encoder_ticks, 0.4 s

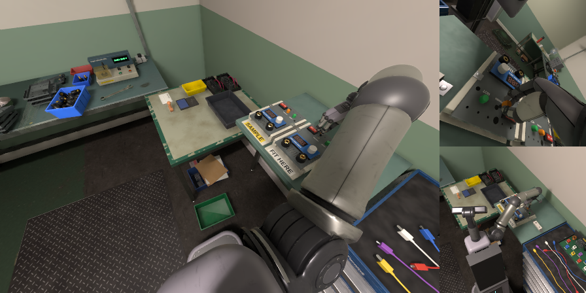R joints 145 49 -57 54 28 -101 -151, 280 -559 85, 0 0 -100, 22 98 0, 8, tips 13 28 104, 20 48 106, 5 48 105, -9 36 46. Torso joints 802. Base. Head -26 54. Camera 116 -35 505, 53 -25 -81, -44 -90 0
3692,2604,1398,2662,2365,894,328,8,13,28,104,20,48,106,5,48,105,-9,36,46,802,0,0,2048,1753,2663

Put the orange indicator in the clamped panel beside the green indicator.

3683,2612,1408,2668,2363,909,323,0,14,41,99,19,41,103,5,42,102,-8,35,47,802,0,0,2048,1753,2663
